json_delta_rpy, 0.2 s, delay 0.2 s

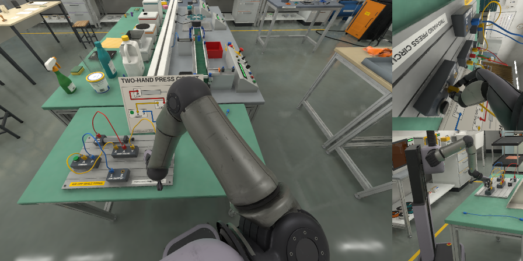R 491 -19 61, 44 -50 -75, 72 70 -5, 0, tips 12 33 103, 13 53 105, 6 38 53, -8 37 47. Base. Camera 117 -33 669, 56 -27 -79, -44 -90 0

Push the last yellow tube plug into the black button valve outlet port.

{"arm": {"position": {"x": 1.1, "y": 0.9, "z": 5.3}, "grip": 0.08, "thumb": {"thumb_x": -1.0, "thumb_y": -3.6, "thumb_z": 0.5}, "index": {"index_x": -0.2, "index_y": 2.5, "index_z": 0.5}}}
